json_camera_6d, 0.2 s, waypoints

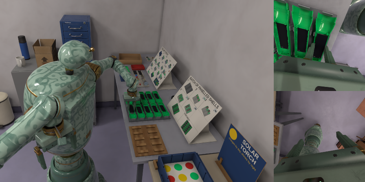R -278 230 719, -4 86 51, -64 37 -67, 110. L -40 124 1454, -5 86 52, -98 5 -19, 31. Base. Camera 895, 6 -86 -51
{"right": {"position": [-0.278, 0.230, 0.719], "rotation": [0.767, 0.354, -0.535, -0.640, 0.370, -0.674], "gripper": 0.110}, "left": {"position": [-0.040, 0.124, 1.454], "rotation": [0.187, 0.515, -0.836, -0.981, 0.053, -0.186], "gripper": 0.031}, "base": [0.000, 0.000, 0.000]}

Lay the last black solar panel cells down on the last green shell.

{"right": {"position": [-0.278, 0.231, 0.718], "rotation": [0.772, 0.353, -0.529, -0.635, 0.370, -0.678], "gripper": 0.110}, "left": {"position": [-0.040, 0.125, 1.455], "rotation": [0.187, 0.515, -0.836, -0.981, 0.053, -0.186], "gripper": 0.041}, "base": [0.000, 0.000, 0.000]}
